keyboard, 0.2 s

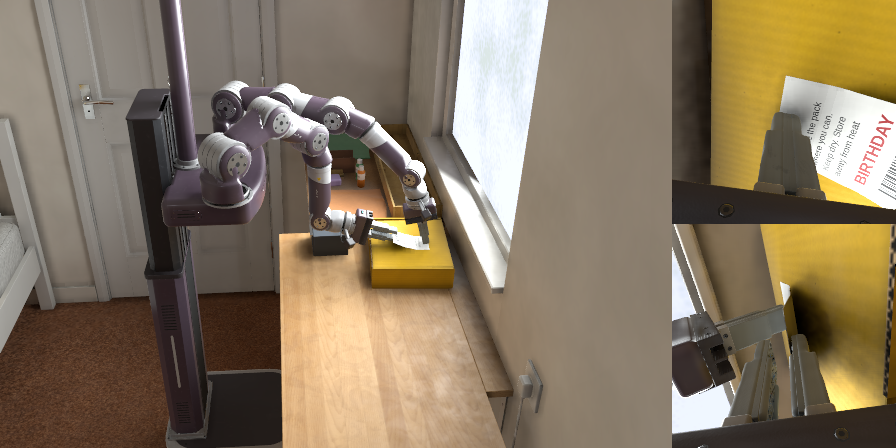R 171 1107 1788, 97 25 0, -25 97 -1, 15. L 272 1125 1791, 23 97 0, -97 23 2, 0. Base. Camera 1209, 0 51 86, 100 0 0

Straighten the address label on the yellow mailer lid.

R> a5 r1 L> z2
